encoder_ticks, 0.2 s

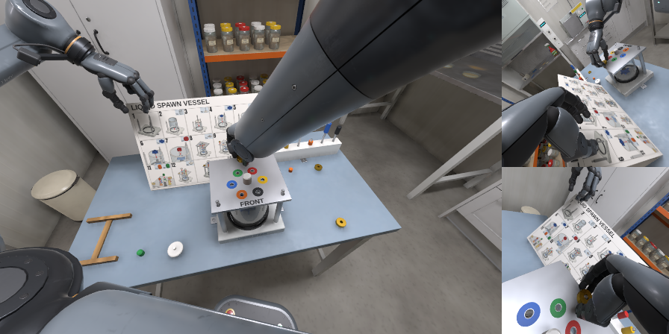R joints 165 17 -134 120 160 3 21, 464 106 198, 3 4 -100, 73 68 5, 25, tips 14 25 123, 25 64 125, 6 68 125, -14 43 56. L joints 62 95 -57 70 -44 89 102, 522 422 281, 0 -1 -100, -33 94 0, 40, tips 16 -18 123, 26 -75 125, 6 -75 125, -13 -40 67. Torso joints 588. Base. Head 10 48. Camera 127 16 541, 66 12 -74, 18 -98 0
3924,2247,521,3415,3872,2078,2291,25,14,25,123,25,64,125,6,68,125,-14,43,56,2751,3131,1400,2839,1552,3056,3208,40,16,-18,123,26,-75,125,6,-75,125,-13,-40,67,588,0,0,2048,2165,2595

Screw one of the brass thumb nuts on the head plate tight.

3819,2365,557,3416,3741,2044,2187,36,15,21,123,26,73,124,6,73,124,-14,41,62,2752,3129,1399,2838,1550,3056,3209,40,17,-18,123,26,-75,125,6,-75,125,-13,-40,67,588,0,0,2048,2164,2595
